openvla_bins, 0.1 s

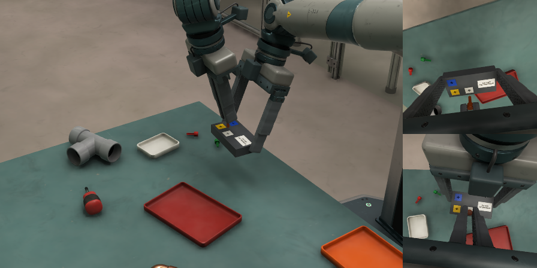R 54 -43 1241, 25 75 61, 43 47 -77, 11. L 85 -3 1276, -31 88 36, 44 47 -77, 109. Camera 767, 0 -85 -52

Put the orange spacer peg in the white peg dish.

126 127 130 128 128 128 1 128 128 128 128 128 128 198
